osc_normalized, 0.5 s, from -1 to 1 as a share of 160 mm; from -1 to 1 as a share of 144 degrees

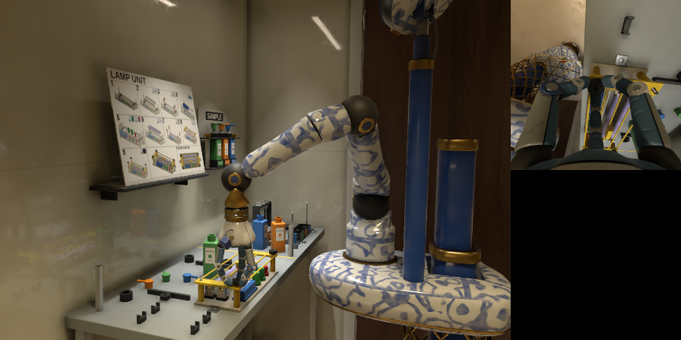R 346 341 78, -1 0 -100, 92 -39 -1, 20, tips 0 -18 146, 16 9 147, -16 8 146. Base. Camera -34 1228 430, 35 -93 -8, -94 -35 0

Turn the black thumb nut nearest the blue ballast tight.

[-0.001, 0.000, -0.002, -0.005, 0.001, -0.415, 0.93, 0.000, 0.000, 0.000, 0.000, 0.000, 0.000, 0.007, 0.003, 0.000, 0.000, 0.000, 0.000]
